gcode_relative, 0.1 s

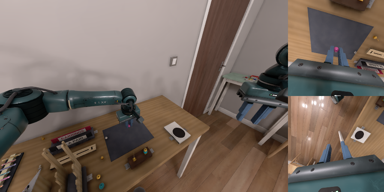R 352 -373 299, 0 0 -100, 42 91 0, 31. L 506 68 116, 15 8 -99, -49 87 0, 15. Base. Camera 122 -3 538, 85 -3 -52, -4 -100 0

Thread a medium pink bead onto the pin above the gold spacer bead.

T1 G91 G1 X0.0 Y0.0 Z0.0 A0.0 B0.0 C0.0 S31.8
T2 G91 G1 X0.0 Y0.0 Z0.0 A0.0 B0.0 C0.0 S11.0
M100 (base) -18.1 -7.7 1.8
